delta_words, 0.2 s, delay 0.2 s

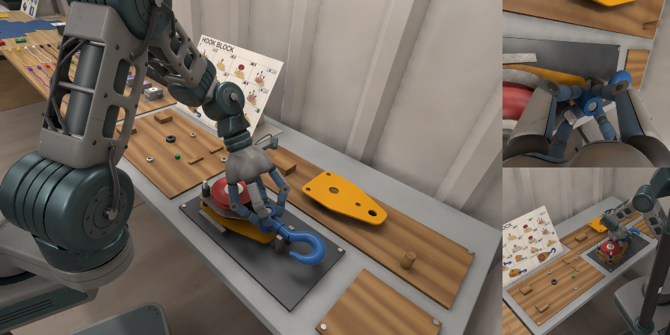R 57 475 462, 40 83 -40, -8 -40 -91, 32, tips 0 -25 156, 26 0 157, 0 26 158, -26 0 157. Base. Camera 540, 3 60 80, 100 -5 0

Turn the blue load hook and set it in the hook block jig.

R left 1 up 4 tipright 1 open 13t500493500i507500500m500508499r493500500 B500500500
